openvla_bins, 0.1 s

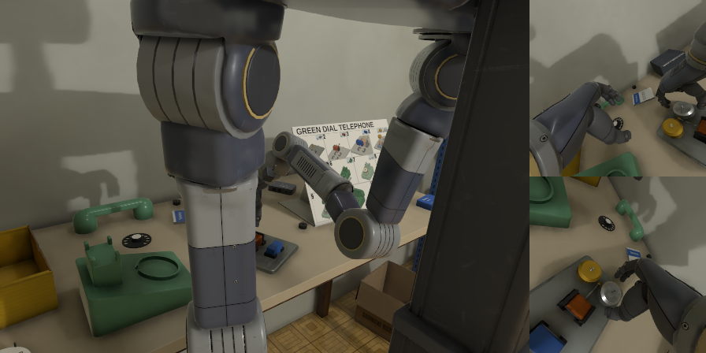R -61 115 956, -5 94 34, -97 -13 22, 63, tips 14 8 125, 24 85 125, 6 86 126, -10 40 64, -21 39 59. L -156 25 807, -13 75 64, 43 63 -65, 63, tips 15 -8 125, 24 -86 126, 6 -85 126, -10 -40 66, -21 -39 60. Base. Camera 489, 5 -94 -34

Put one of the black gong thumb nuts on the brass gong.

128 123 127 128 128 128 168 128 128 128 128 128 128 128 128 128 128 128 128 128 128 128 128 128 128 128 128 128 169 128 128 128 128 128 128 128 128 128 128 128 128 128 128 128 128 128 128
